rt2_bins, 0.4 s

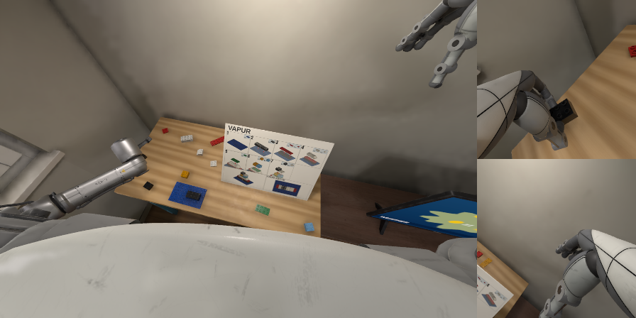R 510 -319 574, -1 -1 -100, 100 0 -1, 104, tips 9 -10 133, 25 112 135, 7 113 135, -11 113 131. L 483 539 55, 1 0 -100, -42 -91 0, 14, tips 16 -28 122, 18 -70 123, 7 -47 71, -11 -44 63. Base. Head 6 60. Camera 150 7 764, 48 5 -88, 10 -100 0

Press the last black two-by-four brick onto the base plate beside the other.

0 128 128 128 128 128 128 0 128 128 128 128 128 128 128 128 128 128 128 128 106 88 135 129 128 70 255 128 128 128 128 128 128 128 128 126 128 127 127 128 128 128 128 128
